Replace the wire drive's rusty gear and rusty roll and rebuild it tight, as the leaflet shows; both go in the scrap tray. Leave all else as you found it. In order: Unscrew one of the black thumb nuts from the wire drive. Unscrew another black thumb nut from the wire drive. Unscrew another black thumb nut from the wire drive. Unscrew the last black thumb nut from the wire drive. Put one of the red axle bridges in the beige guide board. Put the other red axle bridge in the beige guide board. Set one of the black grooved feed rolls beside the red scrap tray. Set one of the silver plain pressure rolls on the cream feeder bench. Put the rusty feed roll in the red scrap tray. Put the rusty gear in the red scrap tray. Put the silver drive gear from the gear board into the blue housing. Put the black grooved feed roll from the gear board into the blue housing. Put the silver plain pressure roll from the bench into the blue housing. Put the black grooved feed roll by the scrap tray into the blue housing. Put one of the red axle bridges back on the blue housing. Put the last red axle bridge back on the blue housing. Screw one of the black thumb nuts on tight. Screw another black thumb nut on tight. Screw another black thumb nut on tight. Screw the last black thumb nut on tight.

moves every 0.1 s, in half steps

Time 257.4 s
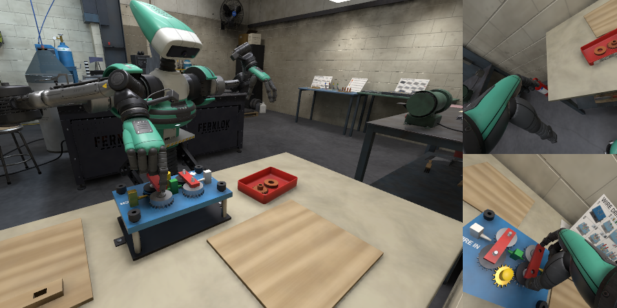C521 R457562363500600500556500417052t515501625i515590626m507545563r490542556l478542551e360529396 L532534506500600500416500554096t515512623i521394624m504394625r487393622l472396602e518523596

R500520500
R500522500
R500516500
hold
hold
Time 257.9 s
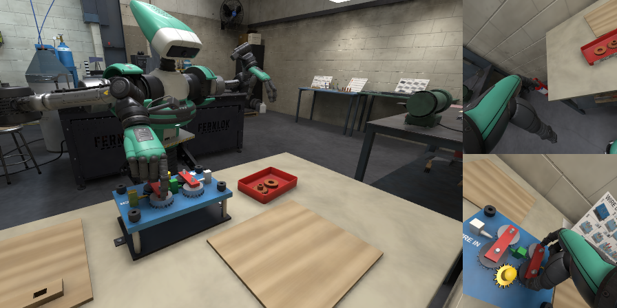C521 R457567363500600500556500417052t515501625i515590626m507545563r490542556l478542551e359529396 L532534506500600500416500554096t515512623i521394624m504394625r487393622l472396602e518523596

hold
Rt501513501i500487500
R500500500t500504500i500496500
R500498500t500499500i500501500
Rt500499500i500501500
R500496500t500498500i500502500
R498494500t500498500i500502500
R498486500t500496500i500504500
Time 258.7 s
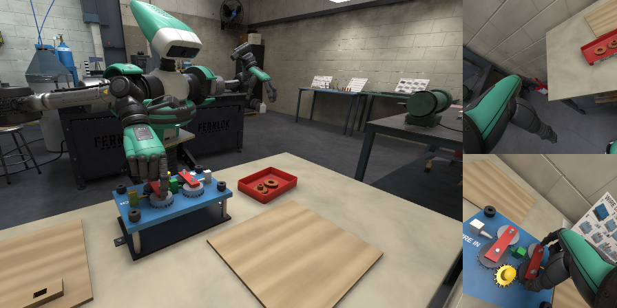C521 R457566363500600500556501417057t515497624i515594626m507545563r490542556l478542551e359529396 L532534506500600500416500554096t515512623i521394624m504394625r487393622l472396602e518523596

R500480500t500497500i500505500m500499503r500499502l500499502
R500476500i500504500m500498507r500499503l500499503
R500476500m500498507r500498507l501498506
R500484500i500501500m500499507l501499503
R500492500m500500505r500500504
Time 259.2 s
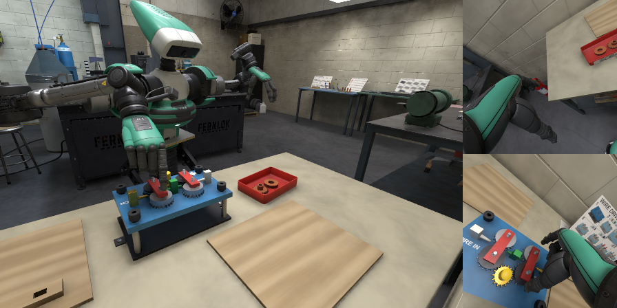C521 R457561363500600500556501417061t515494624i515599625m507543571r490540562l478540556e360528396 L532534506500600500416500554096t515512623i521394624m504394625r487393622l472396602e518523596

Rr500501503l500500502
Rr500500502
R502498502t500503500i500497500m500501501r500500503l501499504
R505494508500494500500t500508500i500492500
R510490519500484500500t500512500i500489500r500500501
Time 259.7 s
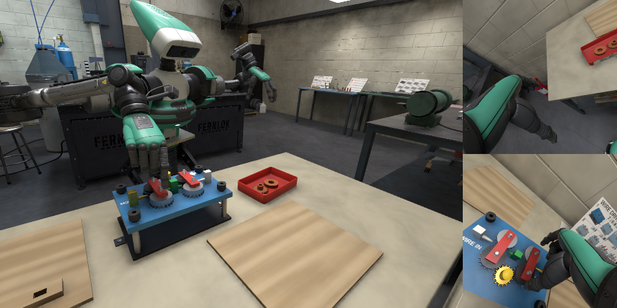C521 R457560364500600500558500418056t515498625i515595626m507544574r490541566l479539559e360528396 L532534506500600500416500554096t515512623i521394624m504394625r487393622l472396602e518523596

R525492543500466500500t500511500i500489500
R538498568500450500500t500511500i500489500
R546500585500440500500t500511500i500489500
R551500593500434500500t500510500i500489500
R553500595500432500500t500509500i500489500
